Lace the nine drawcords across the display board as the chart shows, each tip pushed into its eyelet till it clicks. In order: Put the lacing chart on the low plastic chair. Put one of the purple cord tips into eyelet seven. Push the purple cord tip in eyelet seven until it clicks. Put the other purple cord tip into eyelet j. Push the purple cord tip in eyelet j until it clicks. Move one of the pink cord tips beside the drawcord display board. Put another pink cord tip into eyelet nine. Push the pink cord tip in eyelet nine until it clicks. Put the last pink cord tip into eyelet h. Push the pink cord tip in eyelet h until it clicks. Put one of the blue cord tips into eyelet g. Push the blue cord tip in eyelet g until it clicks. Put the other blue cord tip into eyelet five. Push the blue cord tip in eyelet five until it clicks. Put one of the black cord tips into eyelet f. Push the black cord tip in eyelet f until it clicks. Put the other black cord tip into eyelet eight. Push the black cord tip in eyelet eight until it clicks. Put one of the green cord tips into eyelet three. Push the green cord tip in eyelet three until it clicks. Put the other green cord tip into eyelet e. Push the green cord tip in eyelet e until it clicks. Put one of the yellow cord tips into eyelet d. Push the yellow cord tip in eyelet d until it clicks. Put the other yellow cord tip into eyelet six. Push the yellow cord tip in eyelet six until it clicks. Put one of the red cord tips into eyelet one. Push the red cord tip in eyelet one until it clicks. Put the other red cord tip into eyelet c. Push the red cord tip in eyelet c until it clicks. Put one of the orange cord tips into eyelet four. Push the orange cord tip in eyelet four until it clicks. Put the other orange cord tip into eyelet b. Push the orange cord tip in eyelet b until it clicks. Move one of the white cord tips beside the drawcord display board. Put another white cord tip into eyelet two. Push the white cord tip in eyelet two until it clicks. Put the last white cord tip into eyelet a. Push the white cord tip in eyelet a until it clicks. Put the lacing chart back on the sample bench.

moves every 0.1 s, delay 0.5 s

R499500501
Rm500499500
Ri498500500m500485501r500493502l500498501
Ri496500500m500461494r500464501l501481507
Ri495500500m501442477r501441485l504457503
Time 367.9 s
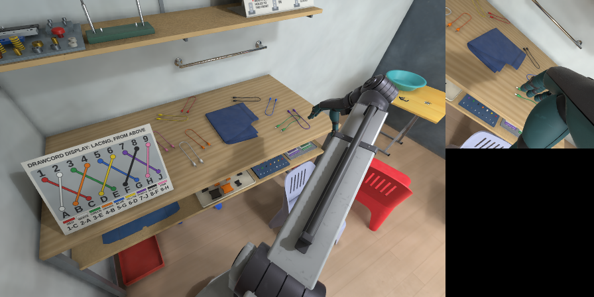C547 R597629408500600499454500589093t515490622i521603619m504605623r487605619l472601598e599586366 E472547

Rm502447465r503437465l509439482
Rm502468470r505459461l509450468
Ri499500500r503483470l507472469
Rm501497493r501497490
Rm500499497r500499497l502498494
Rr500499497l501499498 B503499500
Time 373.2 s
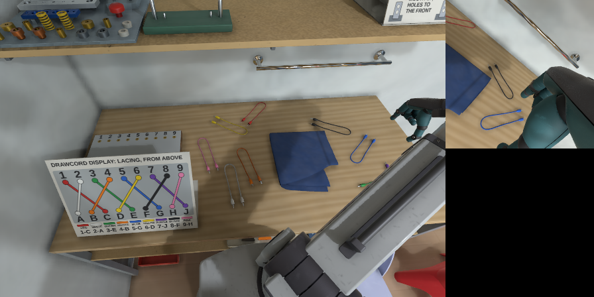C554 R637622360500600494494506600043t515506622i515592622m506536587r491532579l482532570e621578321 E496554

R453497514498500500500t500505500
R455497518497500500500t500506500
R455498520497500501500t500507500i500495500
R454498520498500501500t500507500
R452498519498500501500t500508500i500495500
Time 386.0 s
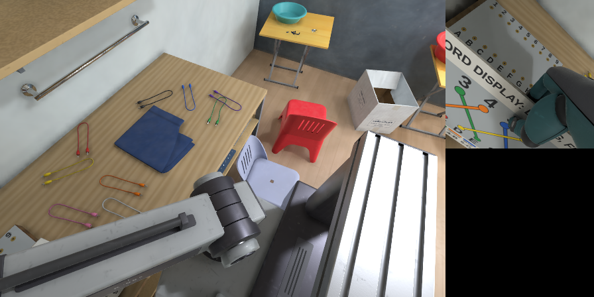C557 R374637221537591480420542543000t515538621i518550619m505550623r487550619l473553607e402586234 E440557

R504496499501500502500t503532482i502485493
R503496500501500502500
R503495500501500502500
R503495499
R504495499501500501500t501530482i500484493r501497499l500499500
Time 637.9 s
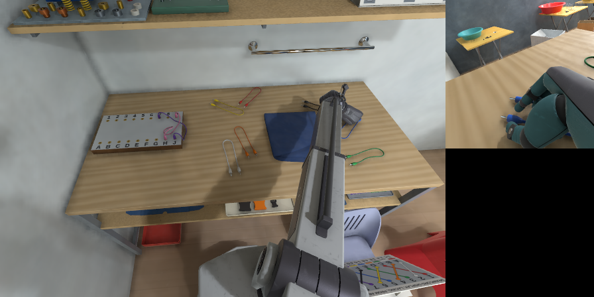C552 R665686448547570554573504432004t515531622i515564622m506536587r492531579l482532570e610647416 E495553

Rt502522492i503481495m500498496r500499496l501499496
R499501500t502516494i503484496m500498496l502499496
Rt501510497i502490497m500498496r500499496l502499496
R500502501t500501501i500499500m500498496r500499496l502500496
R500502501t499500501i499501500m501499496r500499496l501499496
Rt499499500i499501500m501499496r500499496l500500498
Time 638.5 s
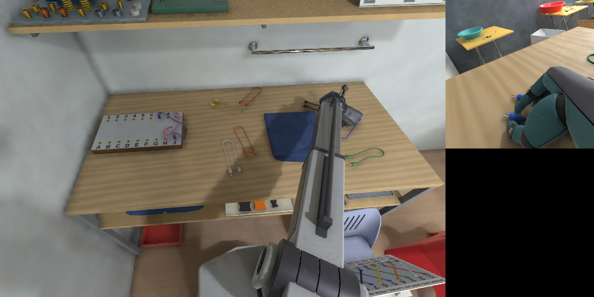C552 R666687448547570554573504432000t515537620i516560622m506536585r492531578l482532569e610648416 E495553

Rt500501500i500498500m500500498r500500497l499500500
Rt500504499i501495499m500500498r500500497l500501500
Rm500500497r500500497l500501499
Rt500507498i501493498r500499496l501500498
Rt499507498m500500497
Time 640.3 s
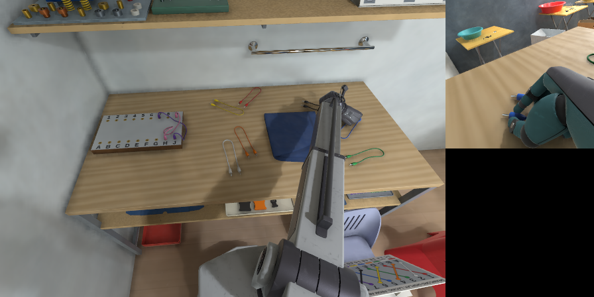C552 R666687448547570554573504432000t515538621i516560622m507533573r492529566l483531558e610648416 E495553

R496470490499491499500t502507498i501494499
R494467485499486498500
R492467481499483498500
R492469479499482498500
R491472479500482498500t501508497
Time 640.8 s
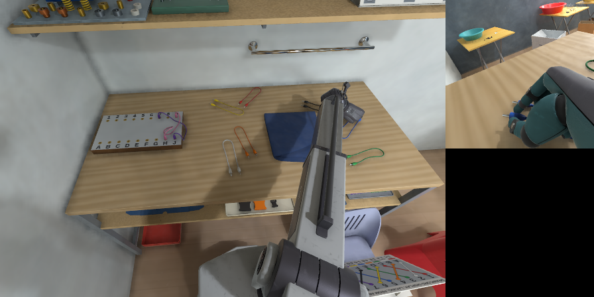C552 R665680447545570555575503434000t515538621i516560622m507533573r492529565l483531558e610642414 E495553

R492473480500481498500
R492475480499481497500
R492475480500482497500
R492475480500482498500
R492475480500481498500
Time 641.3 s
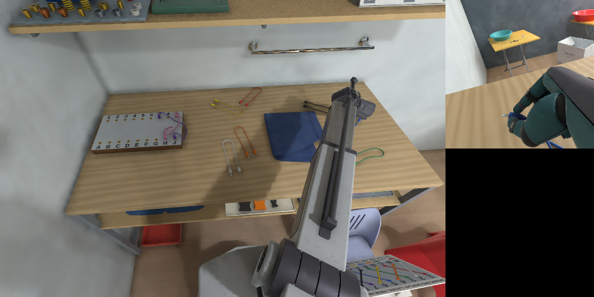C552 R661662437529570565592500460000t516538622i517560622m507533573r492529565l483531558e608627391 E495553

R492474481500481498500
R493475481500482498500
R493475481500482498500
R492475481500481498500
R492474482501481498500
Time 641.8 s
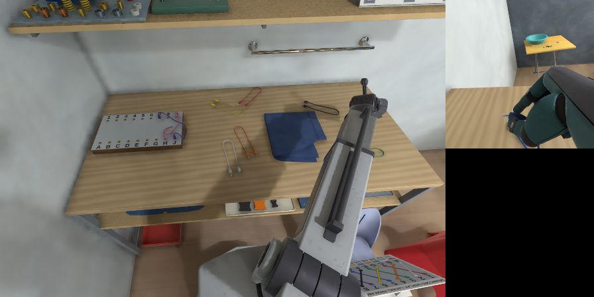C552 R655648426507570571600495494000t516538621i517560622m507533573r492529565l483531558e610616369 E495553

R493473483501481498500
R493474483501481498500
R492473484501481498500
R492472484501480499500
R493471485501480499500
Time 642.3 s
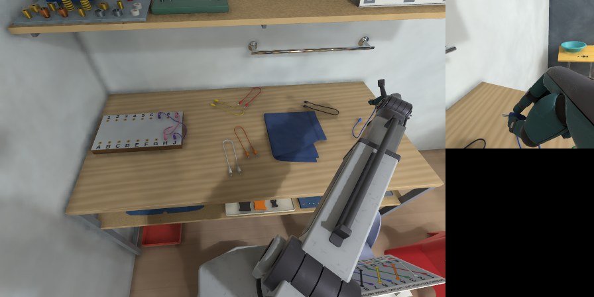C552 R650634416486570570595491528000t516538621i517560622m507533573r492529565l483531558e616606351 E495553

R493470486501480499500
R493470487501481499500
R495470489501481499500
R496474492501484500500
R497479495501488500500
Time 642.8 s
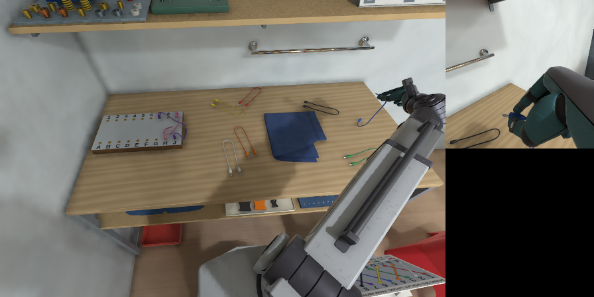C552 R646618406465569563579486560000t516538621i517560622m507533573r492529565l483531558e625594339 E495553

R497481497501490500500
R498482498500491500500
R498483500500492500500
R498484502500493500500
R498484502501493500500
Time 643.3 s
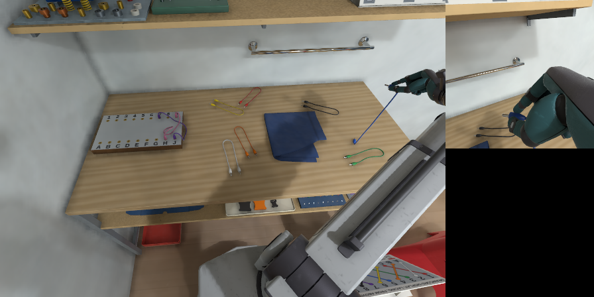C553 R642608397449569551557483580000t516538621i517560622m507533573r492529565l483531558e635587333 E495553

R498484502501493500500
R498484502500494500500
R498483503500494500500
R492477505501491500500
R484471509501489500500
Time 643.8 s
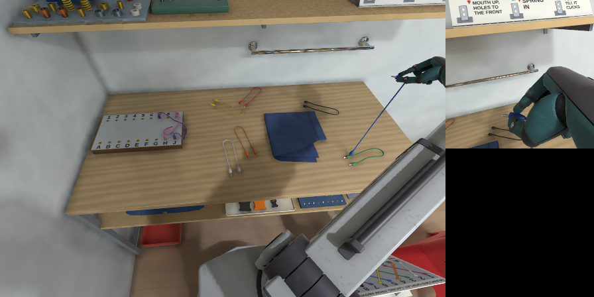C553 R641598395442569544545481587000t516538621i517560622m507533573r492529565l483531558e641579334 E495553

R478476511501491500500
R475485512501494500500
R473492512
R473497512500499500500
R483499508
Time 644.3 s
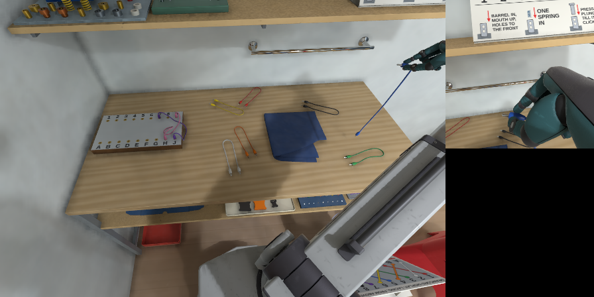C553 R637586397436569536531480593000t516538621i517560622m507533573r492529565l483531558e644568339 E495553

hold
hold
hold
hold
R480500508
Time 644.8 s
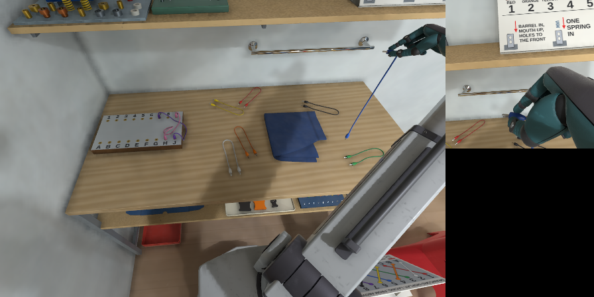C553 R625582402435569532525480595000t516538621i517560622m507533573r492529565l483531558e635565344 E495553

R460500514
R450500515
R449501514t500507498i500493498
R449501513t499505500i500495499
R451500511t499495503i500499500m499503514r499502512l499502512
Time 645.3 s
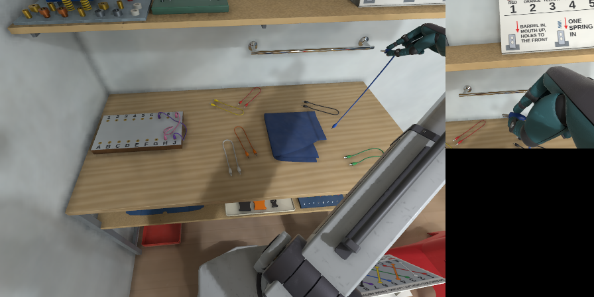C553 R622582403435568532525480594000t516538621i517560622m507533573r492529565l483531558e632565345 E495553

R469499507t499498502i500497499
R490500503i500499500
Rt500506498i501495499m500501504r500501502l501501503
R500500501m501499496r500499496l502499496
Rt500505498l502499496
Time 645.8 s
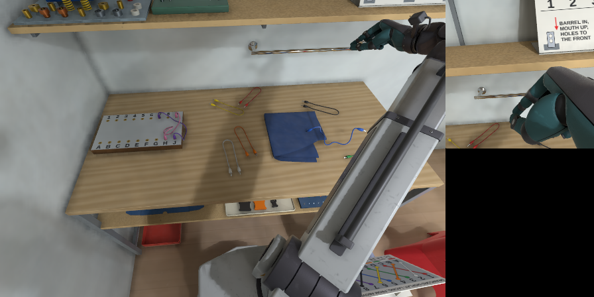C552 R595577413435569533526480594000t516543621i517556621m507533574r492529567l483531560e609561352 E495553

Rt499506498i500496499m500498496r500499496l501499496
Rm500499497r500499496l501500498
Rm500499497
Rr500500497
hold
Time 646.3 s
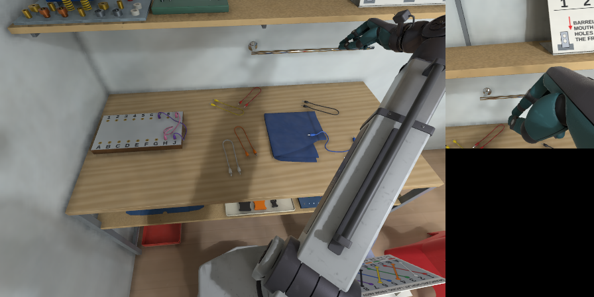C552 R592577413435569533526479594000t516541622i517553620m507535582r492530574l483531566e606561352 E495553

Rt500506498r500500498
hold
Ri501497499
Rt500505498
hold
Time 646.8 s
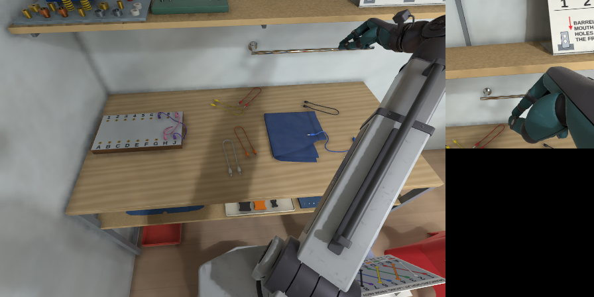C552 R592577413435569533526479594000t516541622i517552620m506535581r492530572l483531564e606561352 E495553

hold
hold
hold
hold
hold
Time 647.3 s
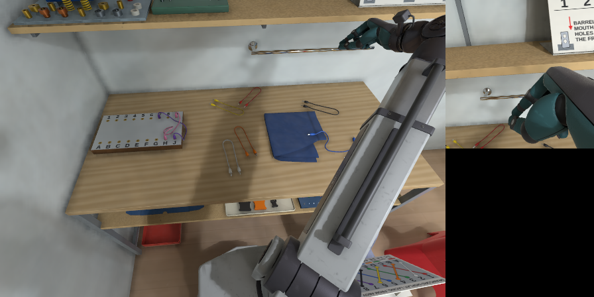C552 R592577413435569533526479594000t516541622i518552620m506535580r492530571l483531564e606561352 E495553

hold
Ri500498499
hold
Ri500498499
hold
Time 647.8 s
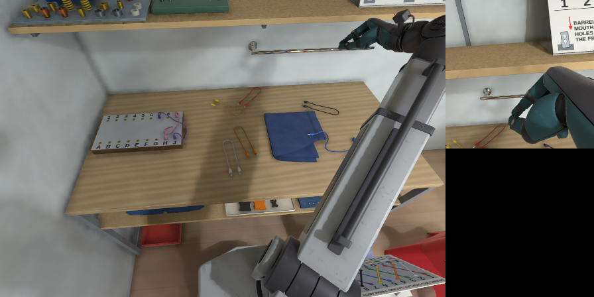C552 R592577413435569533526479594000t516541622i518552620m506535580r492530571l483531564e606561352 E495553

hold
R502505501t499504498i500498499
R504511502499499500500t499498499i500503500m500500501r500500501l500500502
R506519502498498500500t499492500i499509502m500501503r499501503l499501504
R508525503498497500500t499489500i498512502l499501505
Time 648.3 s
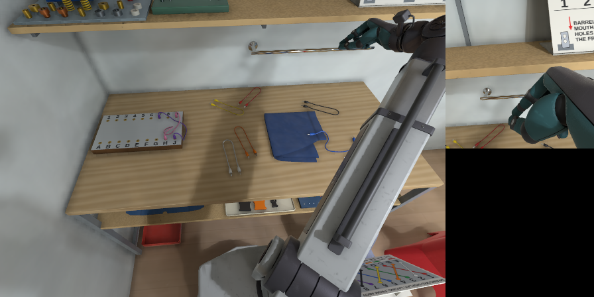C552 R592577413435569533526479594000t516541622i517553620m506535580r492530571l483531564e606561352 E495553

R511534503497496501500m500501503r499501503
R514540503497495501500m500501504r500501503
R515543503497495500500i500501500m500501504l500501502
R515545503496495500500m500501502r500500502
R515546504496494500500m500500501r500500501l501500502
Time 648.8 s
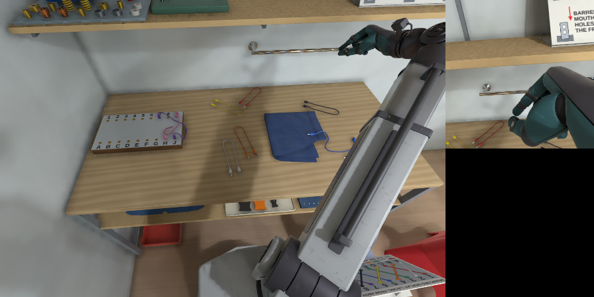C552 R594585414434569530523481595000t515535622i516560622m506535582r491530574l482532566e610567354 E495553

R516546504496494500500t500501500i500499500
R516546503496495500500
R516546503496495500500l500500501
R515546503495495500500
R515546504495495499500
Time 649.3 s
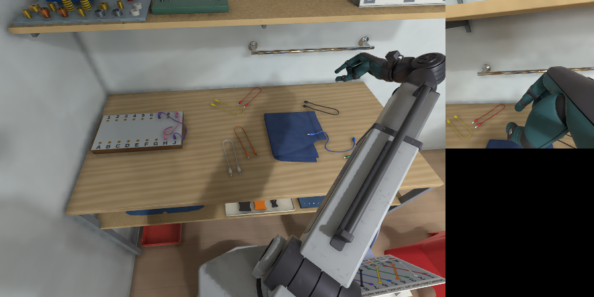C552 R602609414430569518513487598005t515530621i516565622m506537586r491531578l482533569e620585359 E495553

R515546504496494499500
R514545503497495500500
R513546503496495500500
R511546503496495499500
R509545503497496499500
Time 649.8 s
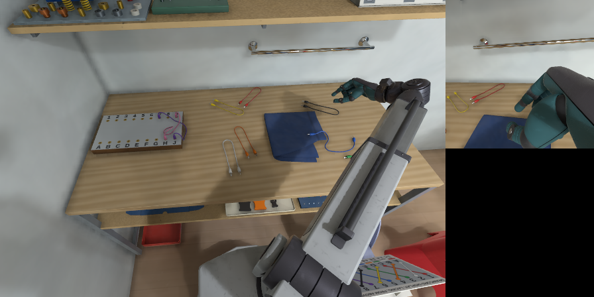C552 R611637415428569504502496600004t515531621i516564622m506536587r491531579l482532570e632605366 E495553

R506543501497496499500
R501537501
R497529501499499499500
R495520500
R495513500
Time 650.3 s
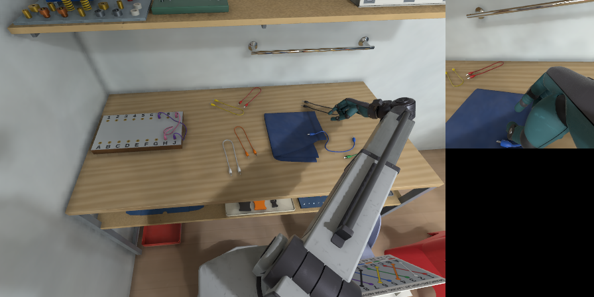C552 R618663416428569493493502600004t515531621i516564622m506536587r491531579l482532570e641625373 E495553

R497507500
hold
hold
hold
hold
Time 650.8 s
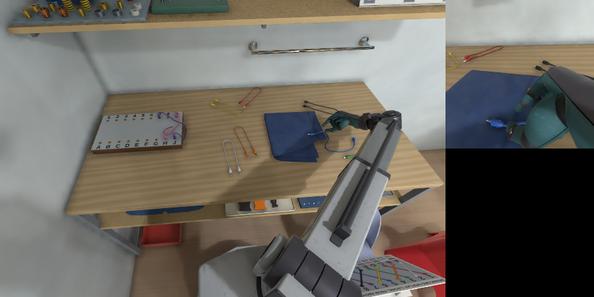C552 R616675416428569491491503600004t515531621i516564622m506536587r491531579l482532570e641637374 E495553

hold
hold
R499500501
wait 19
R494502500
R488505500
R482509500
R479511500
R482512500
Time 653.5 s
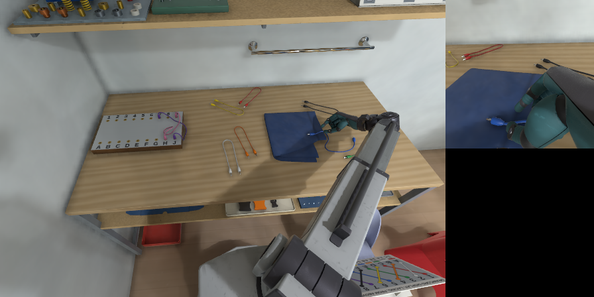C552 R616675416429570491491503600004t515531621i516564622m506536587r491531579l482532570e640638374 E495553

R487512500
R493509500
R497505500
R499503500
R499501501
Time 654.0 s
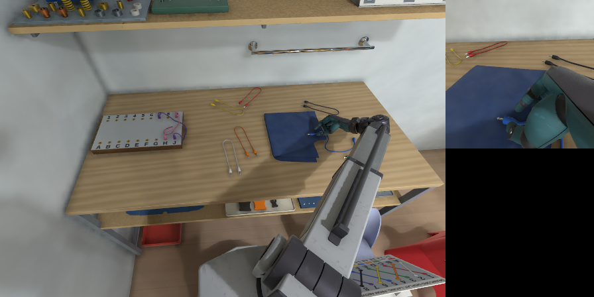C552 R607680415429570491491503600004t515531621i516564622m506536587r491531579l482532570e633642373 E495553

hold
hold
hold
Rl501501501
hold
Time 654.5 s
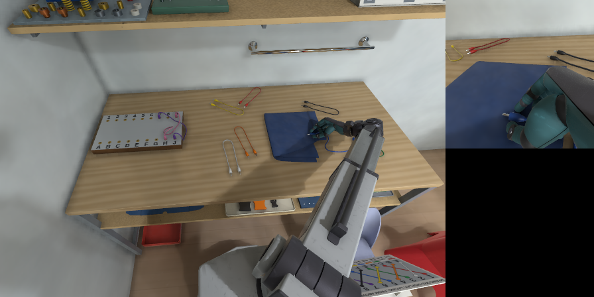C552 R605683415429570491491503600004t515531621i516564622m506536587r491531579l482532570e631644373 E495553

R500501500
R500502500
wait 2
Ri499505501
Rt500504500i499501500
Ri500499500
hold
Rt500504500
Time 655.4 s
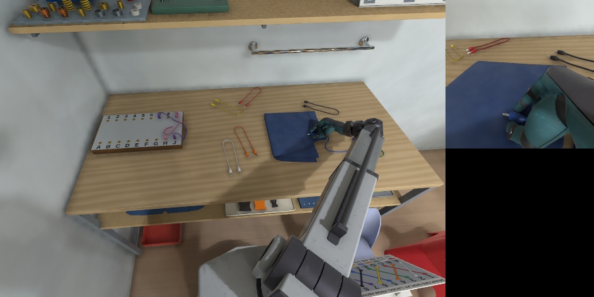C552 R605683415429570491491503600004t515531622i516564622m506536587r491532579l483533571e631644373 E495553

Ri500499500
Ri500499500
Rt500503500
Rt500503500i501496499
Ri501495499
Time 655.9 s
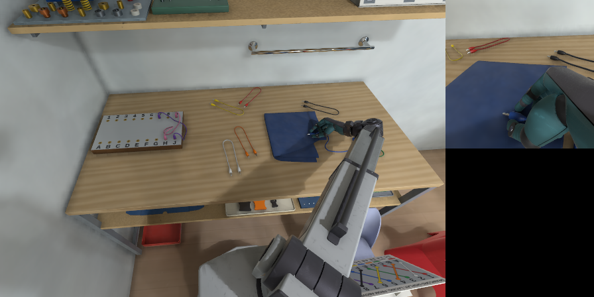C552 R605683415429570491491503600001t515535622i515564622m506536587r491532579l482533571e631644373 E495553

Rt500499500i500499500
Rt500502499i500498500m500500499r500499498l500500499
Rt500506497i500495499m500498496r500499496l501499496
R500502501t501508497i501493498
Rm500498496r500499496l501499496
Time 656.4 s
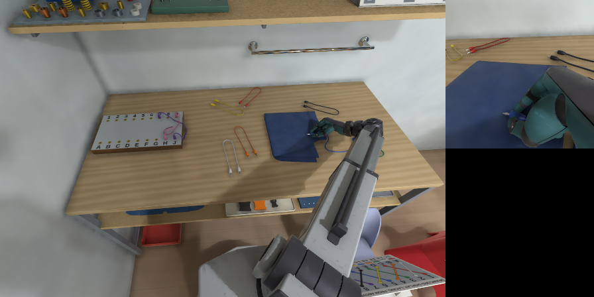C552 R606683415429570491491503600000t515538622i516562622m506536587r491532579l482533571e631644373 E495553

Rt500507498m500498496r500499496l501499496
Ri501494499m500498496r500499496l501499496
Rm500499496r500499496l501499496
Rm500499496r500499496l501500497
Rm501499496r500499496l500500497
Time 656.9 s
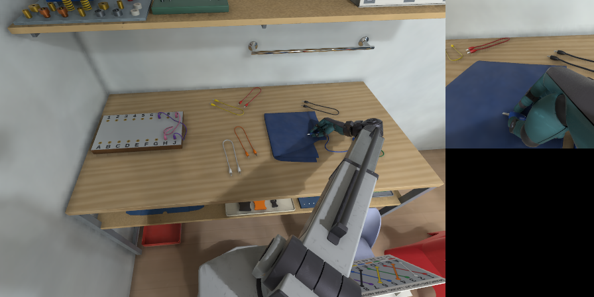C552 R606683415429570491491503600000t516539621i516561622m506535584r491531576l483532567e631644373 E495553

Rt500508498i501493499m501499496r500499496
Rm500499496r500499496
hold
Rm500500497r500500497
R499500501
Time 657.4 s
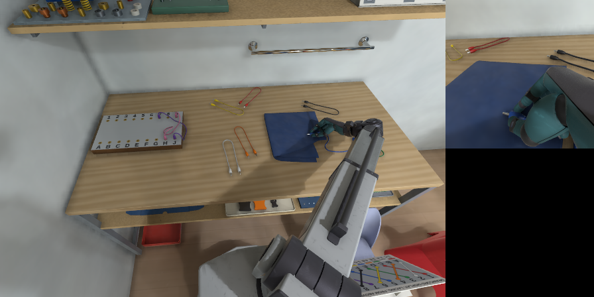C552 R606684415429570491491503600000t516539621i516561622m506533579r492529571l484531561e631645373 E495553

hold
R499499501
hold
R499498500
R500495500
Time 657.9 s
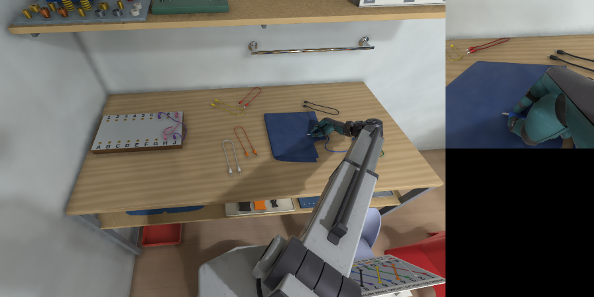C552 R606684415429570491491503600000t516539622i516561622m507533574r492528567l483531559e631645373 E495553

R500490501
R499484501
R496476499
R493469497501502500500
R488460495503504501500
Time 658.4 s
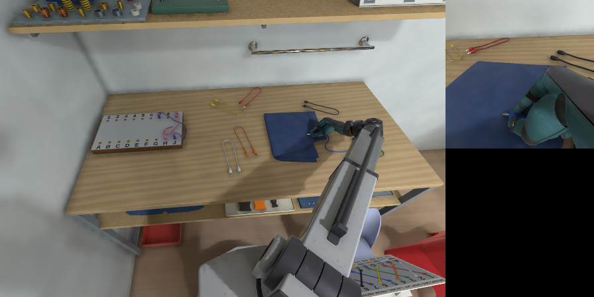C552 R605683415429570491491503600000t515539622i516561622m507533573r492528567l483531559e631643373 E495553

R484454493504504501500
R481452492504505500500
R480452492504506500500
R479452492504506501500
R479452492504506501500t502508497m500500499r500501498
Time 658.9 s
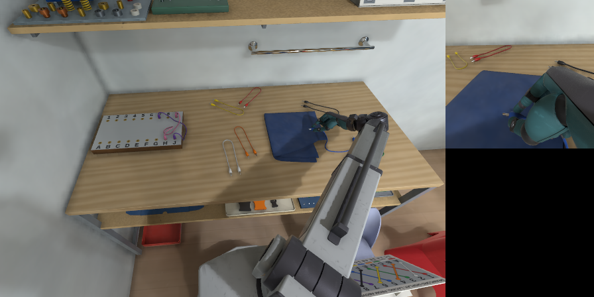C552 R603670414429570494493502600000t515539622i516561622m507533573r492528567l483531559e627631369 E495553

R479451492504506501500
R480451492504506501500
R481452492504506500500
R482451493504506500500
R483450494504505500500
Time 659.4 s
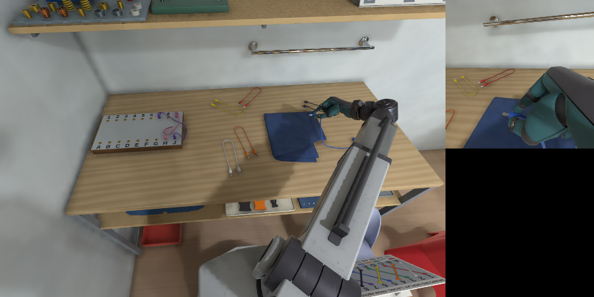C552 R593643410429570507504494600000t515539622i516561622m507533573r492528567l483531559e613610358 E495553

R486451495504505500500
R491462497503504501500
R495476499502502501500
R498482501
R498483501501501500500
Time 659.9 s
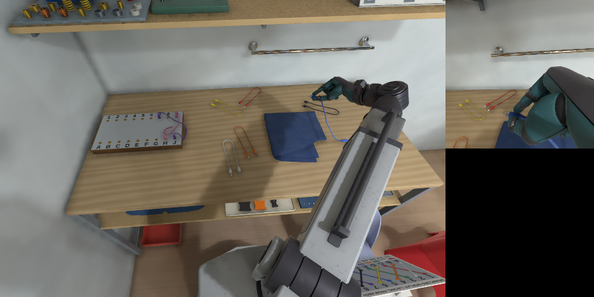C552 R583616406431570520515487598000t516539622i516561622m507533572r492529567l483531559e600590348 E495553

R498483500501501500500
R498483500501501500500
R497484501501501500500
R496484502501501500500
R497485502501501500500
